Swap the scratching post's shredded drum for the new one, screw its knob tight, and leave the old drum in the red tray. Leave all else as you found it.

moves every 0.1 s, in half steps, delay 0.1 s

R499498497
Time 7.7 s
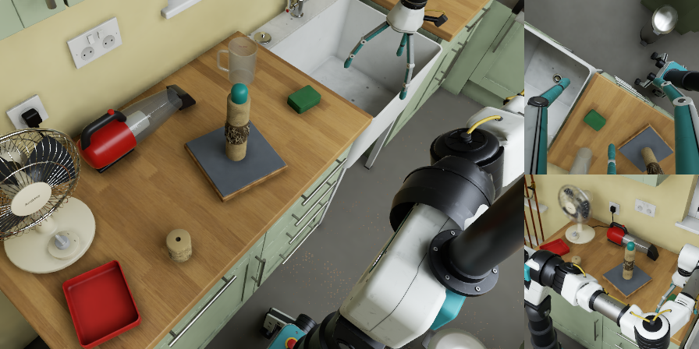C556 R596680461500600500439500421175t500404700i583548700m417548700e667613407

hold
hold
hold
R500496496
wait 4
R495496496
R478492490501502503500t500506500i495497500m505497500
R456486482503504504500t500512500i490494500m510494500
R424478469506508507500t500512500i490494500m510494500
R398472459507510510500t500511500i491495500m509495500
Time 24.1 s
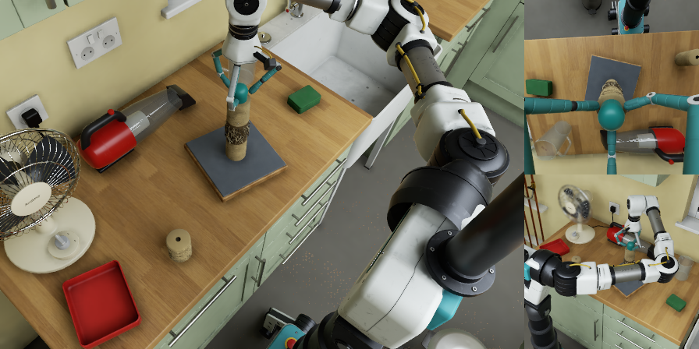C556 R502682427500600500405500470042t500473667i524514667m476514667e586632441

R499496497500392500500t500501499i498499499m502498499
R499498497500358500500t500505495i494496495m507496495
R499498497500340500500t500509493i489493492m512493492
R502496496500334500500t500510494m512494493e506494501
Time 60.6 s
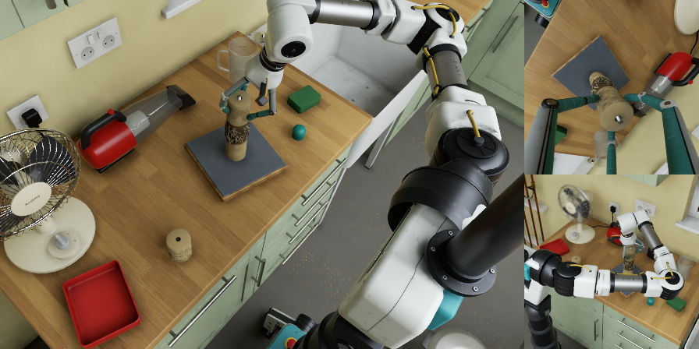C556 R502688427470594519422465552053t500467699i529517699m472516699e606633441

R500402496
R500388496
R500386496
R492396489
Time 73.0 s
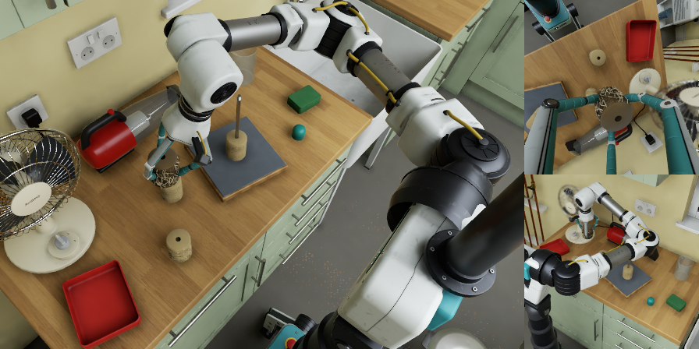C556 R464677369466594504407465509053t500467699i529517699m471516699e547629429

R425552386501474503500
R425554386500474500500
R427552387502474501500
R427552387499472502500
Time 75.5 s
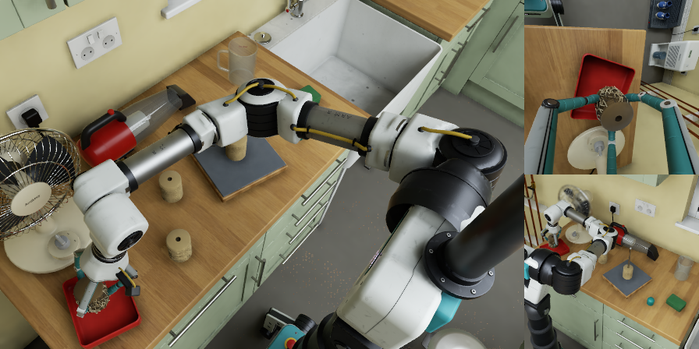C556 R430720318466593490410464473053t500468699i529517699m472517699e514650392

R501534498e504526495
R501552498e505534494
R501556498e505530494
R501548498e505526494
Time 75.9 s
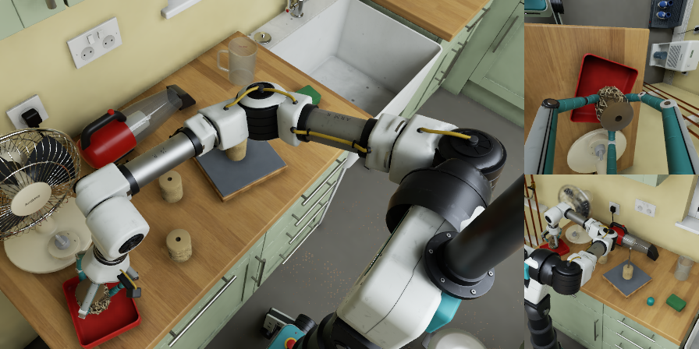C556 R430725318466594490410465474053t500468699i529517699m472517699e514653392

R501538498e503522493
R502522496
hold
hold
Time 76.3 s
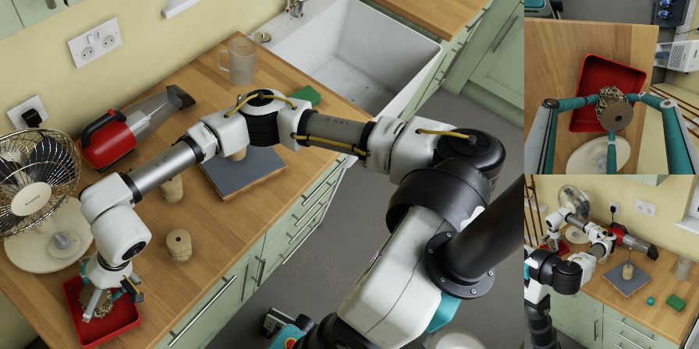C556 R430731318466593490410465474053t500468699i529517699m472517699e515657391

hold
Rt500505499i491495498m509495498
Rt500499500i500499500m500499500
Ri501500500m499500500
Rt500498500i501500500m499501500
R501502498t500498500i501501500m499501500
Rt500497500i502501500m498501500
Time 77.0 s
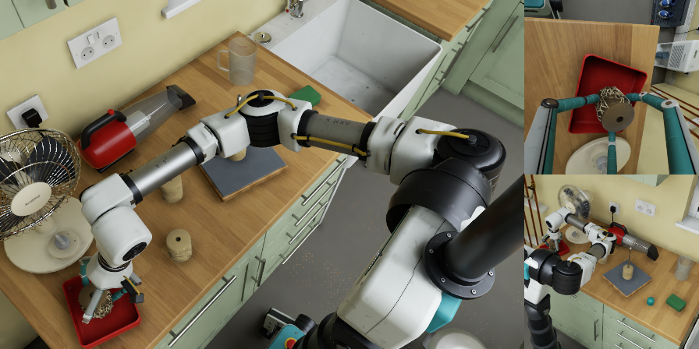C556 R430732318466593490410464473057t500467698i531518700m470519699e515657391

Rt500493501i506503500m494503500
Rt500493501m495502500
Rm496501500
hold
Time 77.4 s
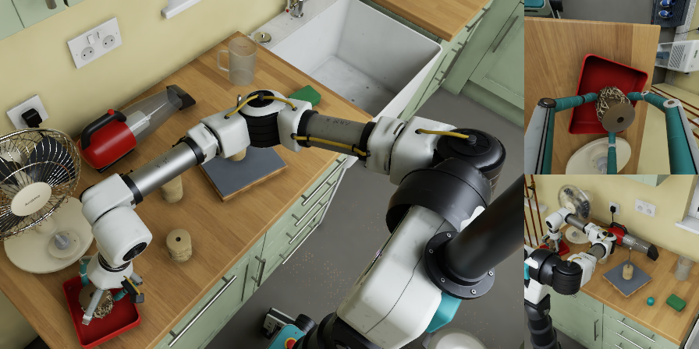C556 R430732318466593490410464474069t500460699i536521700m465521699e515657391

R502486496
R502462496
R501430498
R504398500
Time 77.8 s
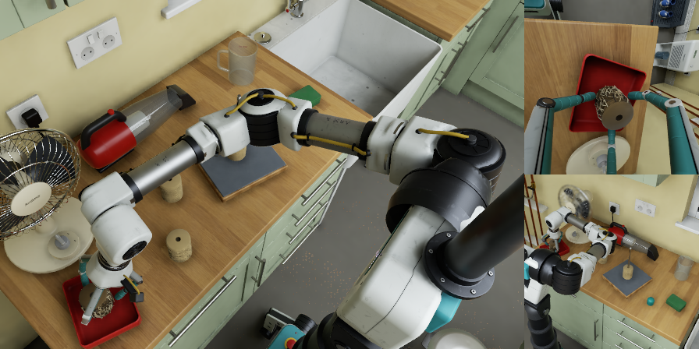C556 R430729318466593490410464474071t500458699i537521699m464521699e515656391

R522394515503502499500
R550412539503508499500
R580444564501514498500e546476577
R601470582500518500500e567492593
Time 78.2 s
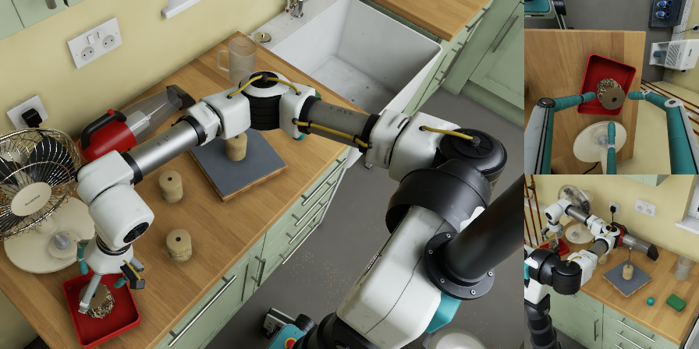C556 R434715322466594491410465475071t500458699i537521699m464521699e515648395

R610486591500520500500e581500600
R612494592500520500500e588502596
R611498589501522498500
R606502585501522498500
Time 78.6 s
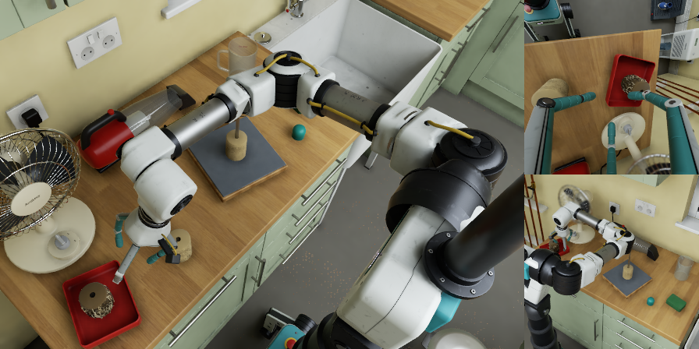C556 R450712336464593494408464485071t500458699i537521699m464521699e526647410

R597506576501520498500
R584512566
R566516553
R548518538
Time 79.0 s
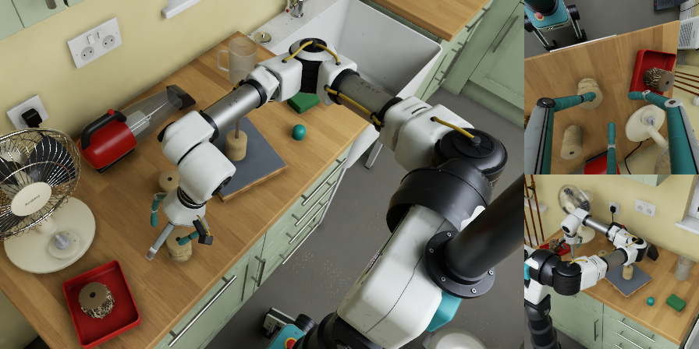C556 R465714349464593498407464494071t500458699i537521699m464521699e540647422

R531516523
R517510510
hold
hold
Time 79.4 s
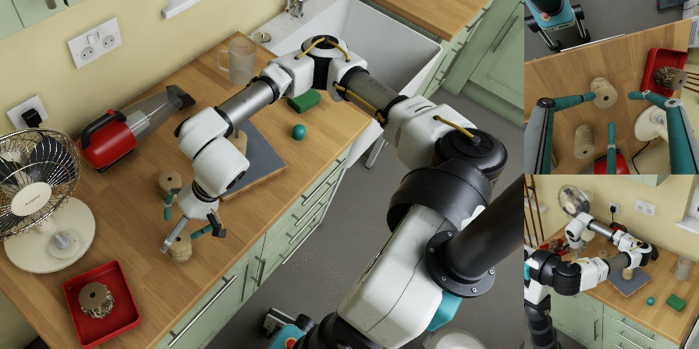C556 R470716353465593498407465494071t500458699i537521699m464521699e547648426

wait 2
R503522499
R505546498
R507570499
R505578498
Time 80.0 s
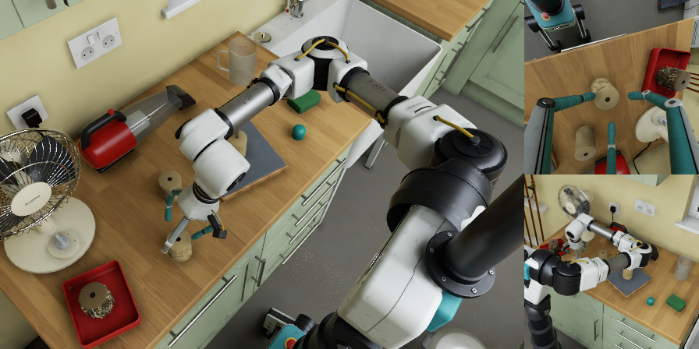C556 R470719353465594498407465494071t500458699i537521699m464521699e547649426

R504570497
R501554498
R502534496
hold
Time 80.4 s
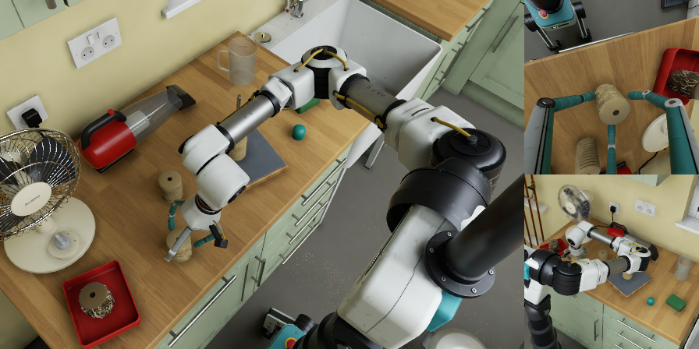C556 R471730353465594498407465494071t500458699i537521699m464521699e549655425

hold
hold
hold
Rt500503500i498498500m502499500
Rt500508500i493496500m507496500
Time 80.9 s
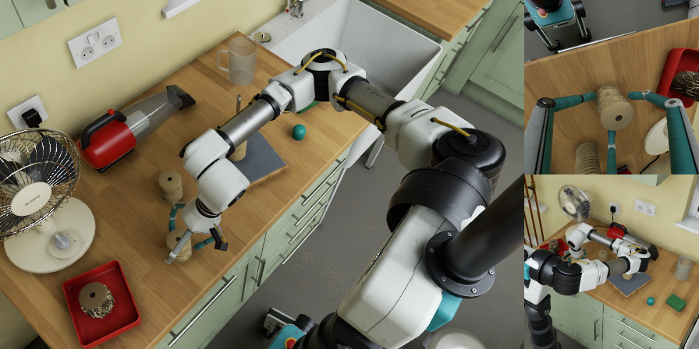C556 R471732353465594498407465494071t500458699i537521699m464521699e549656425

Rt500512500i490494500m510494500
Rt500512500i489494500m510494500
Rt500502500i497499500m502499500
Rt500505498i491494497m508495498
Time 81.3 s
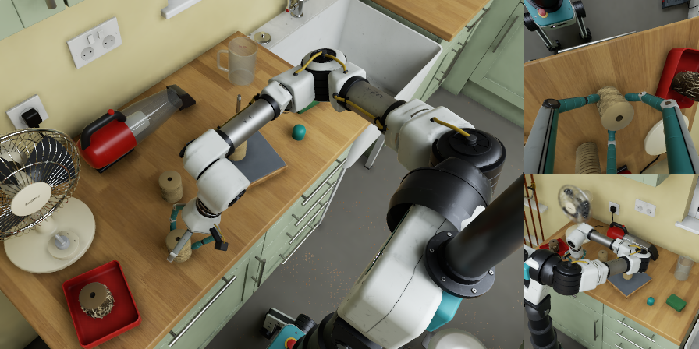C556 R471732353465594498407465494055t500467700i530518700m471517700e549656425

Rt500510497i485490495m515491496
Rt500513497i483489495m517490495
R501494498
R501472498t500512497
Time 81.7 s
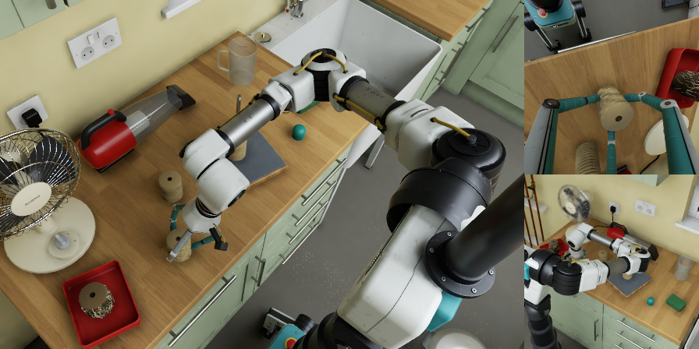C556 R471732353465594498407465494053t500468699i529517699m471516699e549656425

R501444498m516492496
R501406498i484491496
R502378501500502500500e498444514
R507366510500506500500
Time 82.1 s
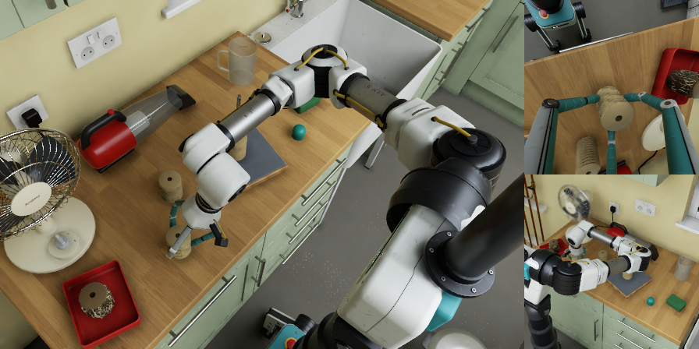C556 R471726353465594498407465494053t500468699i529517699m472516699e549653426

R511366523500512500500
R519376540501524498500
R525382551499536497500
R529382562499544497500
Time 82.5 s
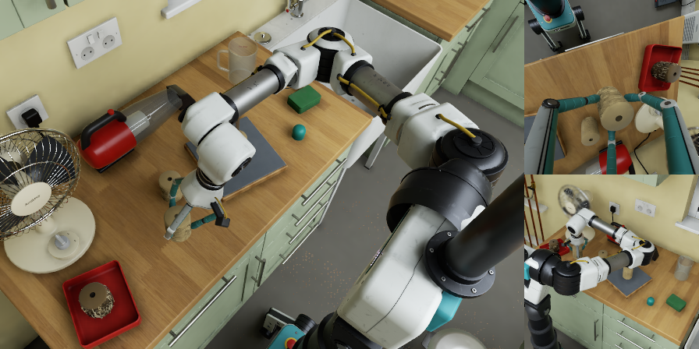C556 R472706357465594500406465499053t500468699i529517699m472516699e549643428

R531378570499548497500
R532376572501548498500
R533378575501550498500
R534386578501550498500
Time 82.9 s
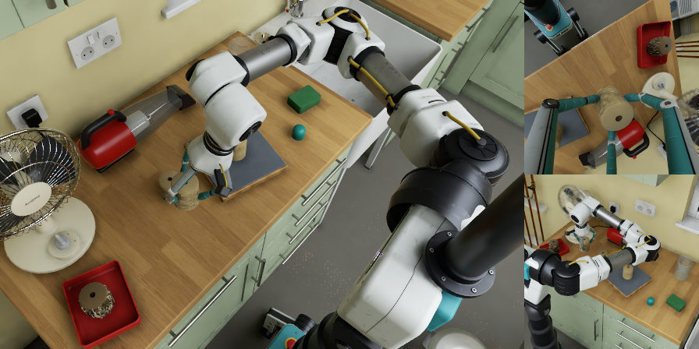C556 R477688368467594508409466522053t500468699i529517699m472516699e554632432

R535394580499550497500
R540406589499544497500
R546418601501534498500e583452525
R551432614501522498500e610452529
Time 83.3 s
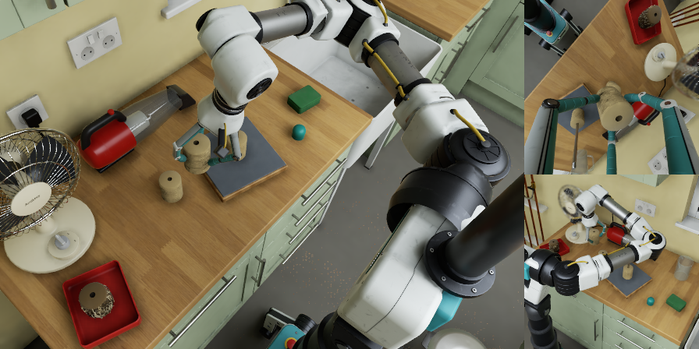C556 R482671381471594515417467545053t500468699i529517699m472516699e560623435

R557446624e628466529
R561464630
R561478630
R557488624
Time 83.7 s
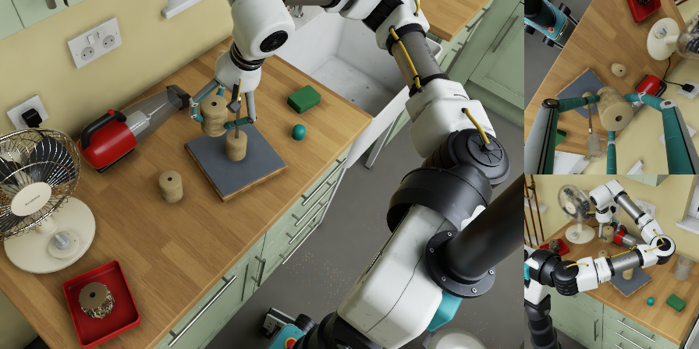C556 R491663400473595518421468552053t500468699i529517699m472516699e577617439

R552494610
R542496590503500499500
R533498571
R523504550
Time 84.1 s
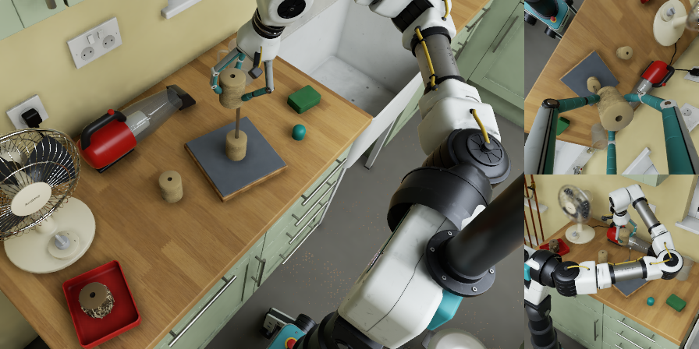C556 R499661419473595518421468552053t500468699i529517699m472516699e594620441

R517512534
R510518520
R507522510
R501516503
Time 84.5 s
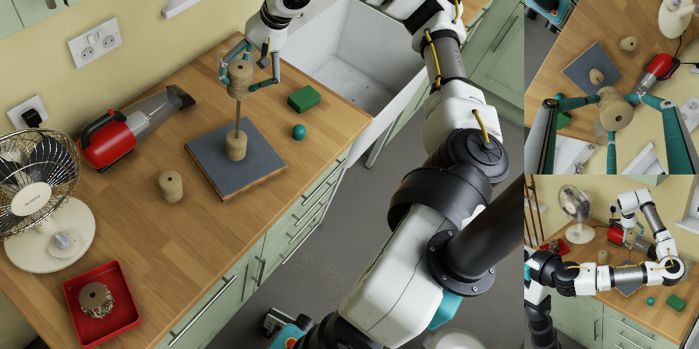C556 R502663426473595519421468552053t500468699i529517699m472516699e600622441

R501510498
hold
hold
hold
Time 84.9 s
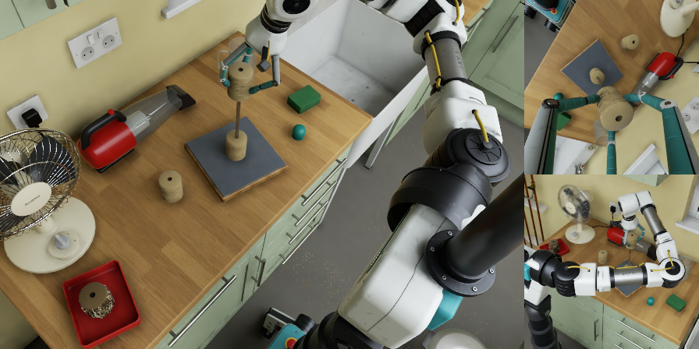C556 R502666427473595519421467552053t500468699i529517699m472516699e601623441

hold
hold
hold
R500496496
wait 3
R501498494499500502500
R501502494
R501508494
R500510496
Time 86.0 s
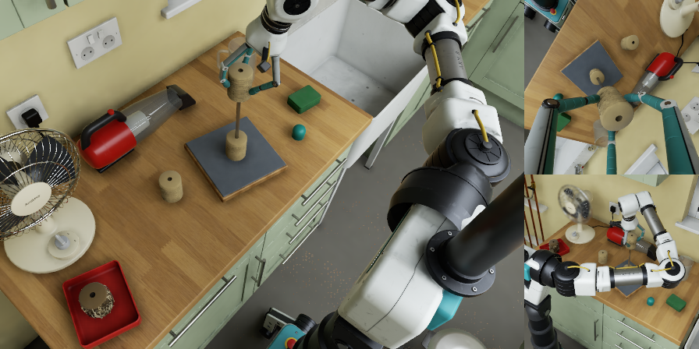C556 R502666427473594518421467552053t500468699i529517699m472516699e602623441

R500512496
R500510496
hold
hold
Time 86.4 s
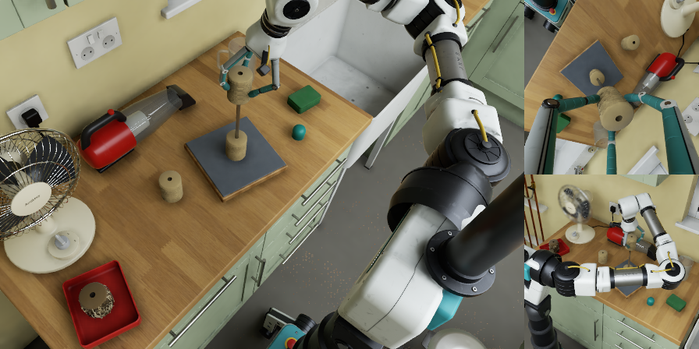C556 R502668427473594518421467552053t500468699i529517699m472516699e602624441

hold
hold
R502518496
R502544496
R502578496e525524498
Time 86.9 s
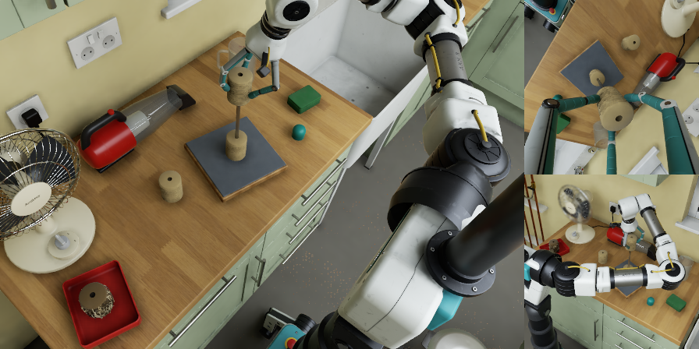C556 R502670427473594518421467552053t500468699i529517699m472517699e602624441

R499602497t500510498i483490495m516490495
R499618497
R500624496
R503616495
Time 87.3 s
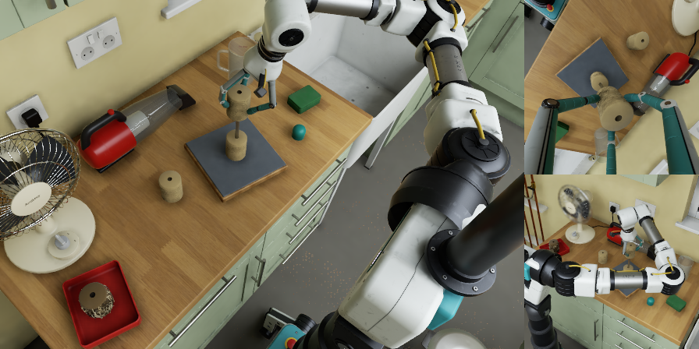C556 R502685427473594518421467552053t500468699i529516699m472516699e604628441

R503604495
R500584496t500512498i484491496m517492496
R500566496
R500548496
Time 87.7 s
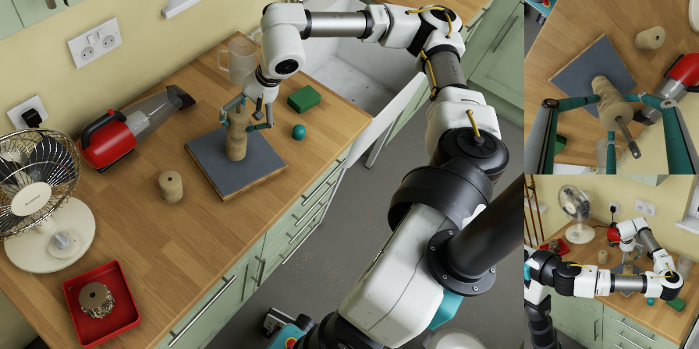C556 R502702427473594518421467552053t500468699i529517699m471516699e606634441

R500534496
hold
hold
hold
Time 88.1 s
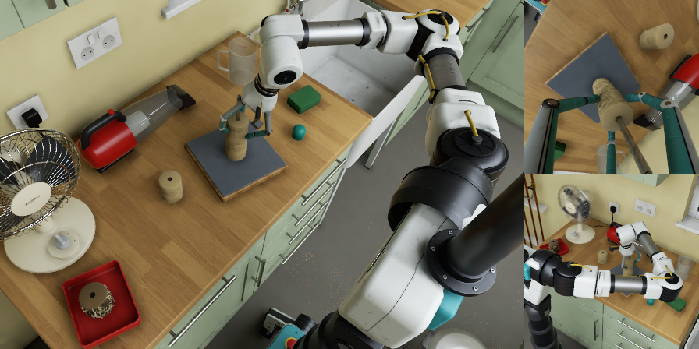C556 R502707427473594518421467552053t500468699i529517699m471516699e606637440

Rt500508498i488492497m513494497
Rt500503499i496497499m504498499
Rt500499500i501500500m499500500
R500500496t500498500i501500500m499500500
Rt500498500i501501500m499500500
Rt500498500i502501500m498501500
Rt500494500i505503500m495503500
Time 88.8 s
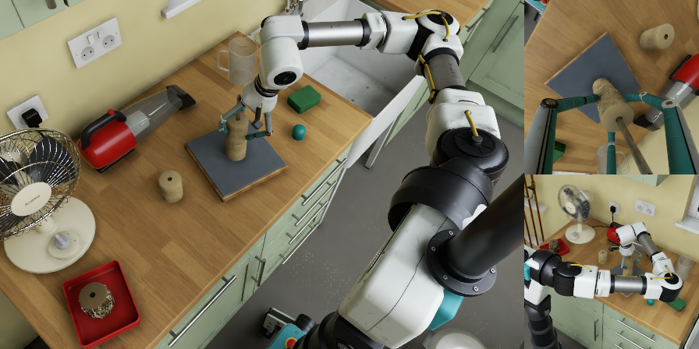C556 R502708427473594518421467552058t500466699i531518699m469518699e606637440

Rt500493500i505503500m494504500
Rt500494501m496503501
Ri502501501
R501494498
R501472498i501500500
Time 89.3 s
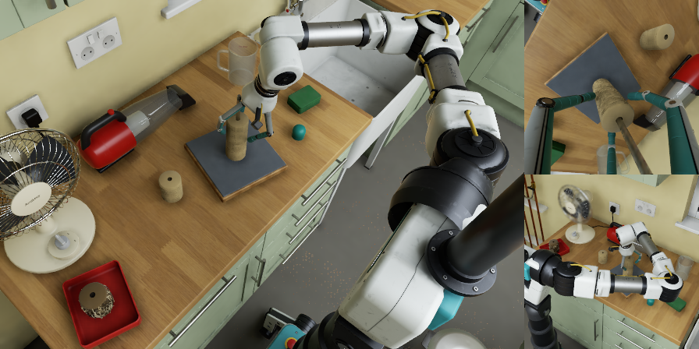C556 R502708426473594518421467552072t500458699i536521699m463522700e606637440

R502446496
R509412491
R522394482
R549408457e539464496
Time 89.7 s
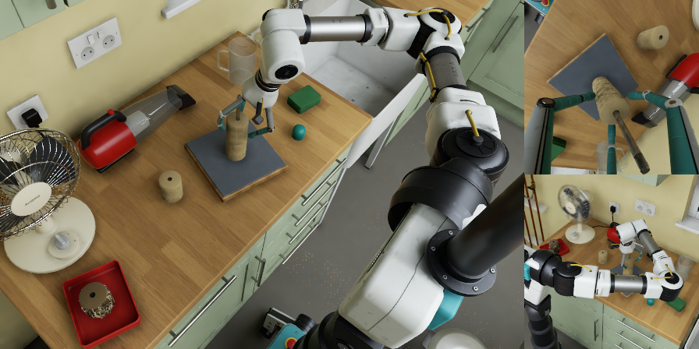C556 R502702426473594518421467552072t500458700i537521699m463521700e606635440

R568442435e554472494
R540486419500492500500
R492520419500482500500
R433544427500476500500
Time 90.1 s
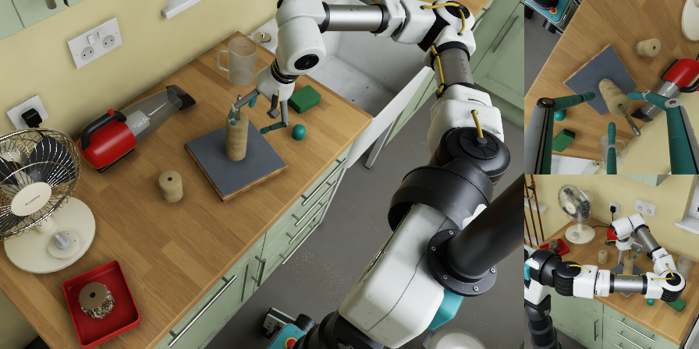C556 R510691419472594519421466552072t500458700i537521699m463522700e611630440

R395554438500474500500
R379556443499474502500
R373556445501474503500
R372556447501472503500
